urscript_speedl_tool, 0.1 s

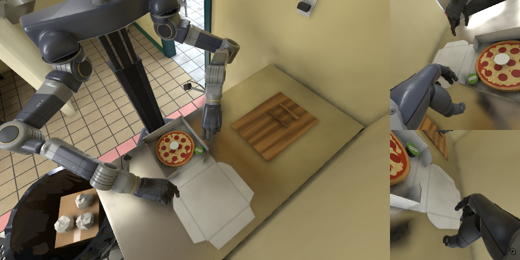R -145 691 115, 24 91 -33, 97 -19 17, 46, tips 15 5 124, 15 88 125, 6 43 74, -10 40 66, -21 39 59. L 17 657 380, 1 100 0, 16 0 99, 54, tips 15 -12 124, 23 -81 125, 6 -81 125, -10 -40 66, -22 -39 60. Base. Camera 1666, -5 86 51, 100 6 0

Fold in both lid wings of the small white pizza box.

speedl(in_tool([-0.083, -0.016, 0.037, -0.32, 0.00, -0.37]), a=5) # right
rq_move(135) # right
set_thumb([0.000, 0.000, 0.000]) # right
set_index([0.000, 0.000, 0.000]) # right
set_middle([0.000, 0.000, 0.000]) # right
set_ring([0.000, 0.000, 0.000]) # right
set_little([0.000, 0.000, 0.000]) # right
speedl(in_tool([0.000, 0.000, 0.000, 0.00, 0.00, 0.00]), a=5) # left
rq_move(111) # left
set_thumb([0.000, 0.000, 0.000]) # left
set_index([0.000, 0.000, 0.000]) # left
set_middle([0.000, 0.000, 0.000]) # left
set_ring([0.000, 0.000, 0.000]) # left
set_little([0.000, 0.000, 0.000]) # left
set_base([0.000, 0.000, 0.00])
